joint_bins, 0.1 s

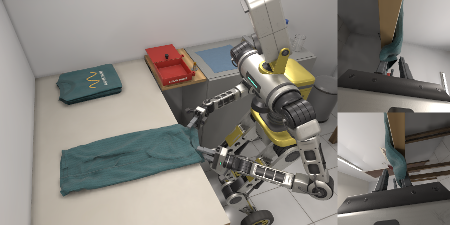R joints -31 12 -8 118 -70 30 -16, 347 -81 793, 74 67 4, 5 0 -100, 30. L joints -20 36 -35 119 -136 -13 60, 348 67 794, 79 -61 4, -5 0 100, 29. Torso joints 337. Base. Camera 673 777 1748, -18 -71 -68, -97 26 -1

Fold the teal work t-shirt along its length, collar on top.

128 128 128 128 128 128 128 70 128 128 128 128 128 128 128 69 128 128 128 128
